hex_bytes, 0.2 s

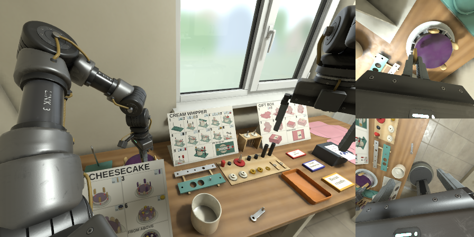R 306 191 275, 0 100 0, 77 0 -64, 110. L -152 457 472, -1 100 0, -64 -1 76, 11. Base. Camera 1358, 0 47 88, 100 0 0

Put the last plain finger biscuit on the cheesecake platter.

8008008008008008000007E67E6814800800800E9A800800800
